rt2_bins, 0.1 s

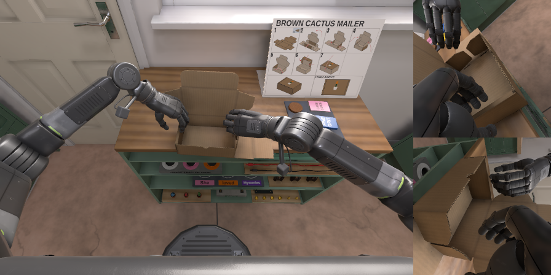R 455 -116 896, 69 -2 -73, 6 100 3, 59, tips 15 10 125, 21 84 126, 4 84 125, -12 84 122, -28 87 110. L 461 114 881, 1 0 -100, 7 100 0, 34, tips 15 -24 124, 21 -75 127, 4 -72 126, -12 -70 121, -27 -72 110. Base. Head 0 55. Camera 75 0 1400, 55 0 -83, 0 -100 0

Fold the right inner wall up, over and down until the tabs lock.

0 122 122 128 135 141 130 97 128 128 128 128 128 128 128 128 128 128 128 128 128 128 128 129 125 128 129 126 128 95 128 133 128 128 124 128 128 124 128 128 124 128 128 124 128 128 128 128 128 128
